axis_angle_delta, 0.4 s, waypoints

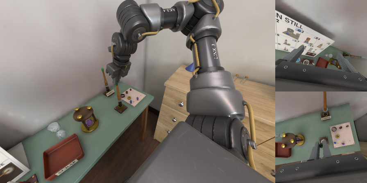R 501 -250 224, 39 9 -92, 19 -98 -1, 12. L 488 347 328, 59 -23 -78, 22 -88 43, 110. Base. Head -42 39. Camera 114 -57 493, 58 -52 -63, -67 -74 0

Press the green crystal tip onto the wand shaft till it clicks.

right position: -0.1 0.0 -0.1; rotation: -0.88 0.46 0.06 0.2; gripper: 3.3
left position: 0.0 0.0 0.0
base: 0.0 0.0 0.0
head: 0.1 0.0
